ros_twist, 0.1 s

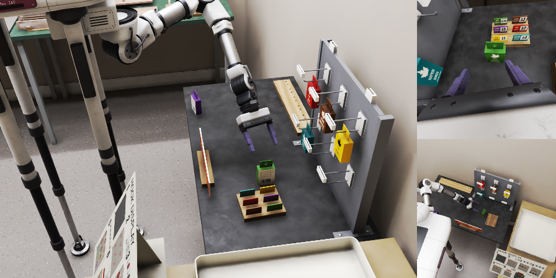R 646 -279 824, 11 -73 -67, -99 -16 1, 80. Base. Camera 211 -1351 1769, 17 76 -62, 97 -26 -5

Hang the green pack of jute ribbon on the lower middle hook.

twist: {linear: {x: -0.020, y: -0.013, z: -0.041}, angular: {x: -0.14, y: -0.06, z: -0.62}}
gripper: {position: 0.080}
cmd_vel: {linear: {x: 0.000, y: 0.000}, angular: {z: 0.00}}
